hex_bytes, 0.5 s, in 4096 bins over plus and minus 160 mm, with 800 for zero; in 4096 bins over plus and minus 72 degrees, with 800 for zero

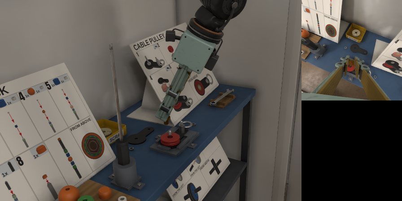R 16 378 845, -43 89 15, 31 -1 95, 21. Camera 495, -3 38 92, 100 7 0

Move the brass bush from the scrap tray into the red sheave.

79080B82C7FA7FE7FEFFC
